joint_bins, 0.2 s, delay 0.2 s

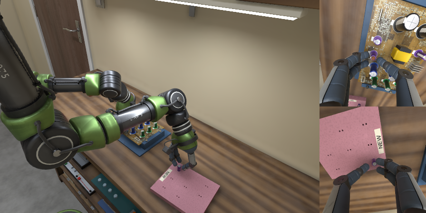R joints 9 2 88 -37 -86 -94, 464 -341 835, 0 5 -100, 5 100 5, 15, tips 0 -16 146, 12 15 146, -12 15 147. L joints -41 8 80 -30 -65 -123, 466 -52 837, -5 -1 -100, 99 15 -5, 17, tips 0 18 145, 12 -17 147, -12 -16 146. Torso joints 737. Base. Camera 38 -633 1415, 61 56 -56, 68 -73 1

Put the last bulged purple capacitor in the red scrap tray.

128 129 127 128 125 133 29 128 128 128 128 128 128 128 128 128 128 127 129 128 128 128 35 128 128 128 128 128 128 128 128 128 128 128 128 128
